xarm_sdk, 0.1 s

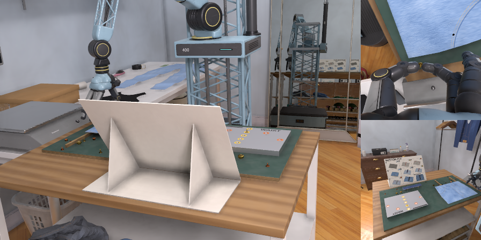R 536 -295 55, 1 0 -100, 96 -27 1, 4, tips 0 -16 158, 30 105 171, 0 12 160, -30 105 171. Base. Camera 1952 777 520, -86 -43 -29, -43 90 -7
arm.set_servo_cartesian([536.4, -294.9, 54.7, 179.5, 0.2, 74.6])
arm.set_gripper_position(25)
arm.move_thumb(0.0, -15.7, 158.0)
arm.move_index(30.3, 105.0, 171.2)
arm.move_middle(0.0, 12.1, 160.3)
arm.move_ring(-30.3, 105.1, 171.1)
base.move(0.0, 0.0, 0.0)

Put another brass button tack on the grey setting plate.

arm.set_servo_cartesian([549.0, -245.3, 72.6, 179.2, 0.0, 75.2])
arm.set_gripper_position(0)
arm.move_thumb(0.0, -13.7, 157.0)
arm.move_index(30.3, 106.0, 170.2)
arm.move_middle(0.0, 9.1, 159.3)
arm.move_ring(-30.3, 106.1, 170.1)
base.move(0.1, 0.0, 0.0)
